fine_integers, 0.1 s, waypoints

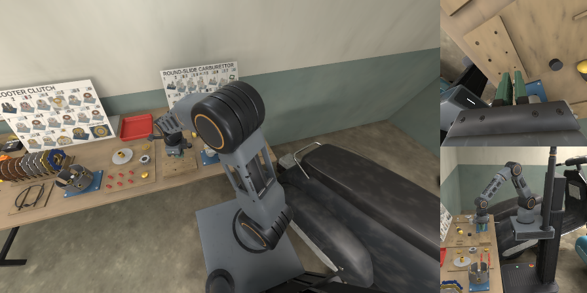R 427 213 81, 0 0 -100, 96 -28 0, 8. Base. Head -17 54. Camera 10 145 650, 57 -17 -80, -29 -96 0
42680,21272,8102,25109,18866,42,805,0,0,0,-2949,9346

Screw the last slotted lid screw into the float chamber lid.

41387,16353,10465,18340,25490,-37,0,-3,-2,0,-2883,9339
